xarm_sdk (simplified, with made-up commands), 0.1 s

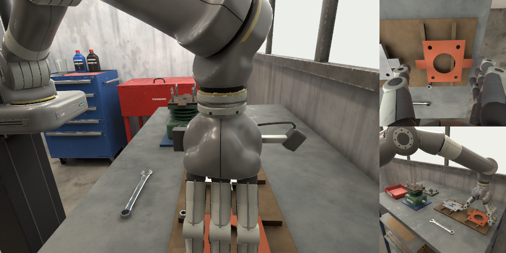R 638 -433 55, 1 0 -100, -13 -99 0, 152, tips 0 -91 176, 30 89 179, 0 90 178, -30 85 180. Camera 608 -696 308, -4 94 -35, 100 3 -5
arm.set_servo_cartesian([637.8, -433.4, 54.8, 179.9, -0.4, -7.6])
arm.set_gripper_position(850)
arm.move_thumb(0.0, -91.0, 176.5)
arm.move_index(30.3, 89.3, 178.7)
arm.move_middle(0.0, 90.1, 177.9)
arm.move_ring(-30.3, 85.2, 179.9)

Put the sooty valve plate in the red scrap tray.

arm.set_servo_cartesian([634.0, -404.6, 76.5, 179.8, 0.1, -2.0])
arm.move_thumb(0.0, -91.9, 176.6)
arm.move_index(30.3, 89.5, 178.8)
arm.move_middle(0.0, 89.1, 178.0)
arm.move_ring(-30.3, 88.6, 179.0)
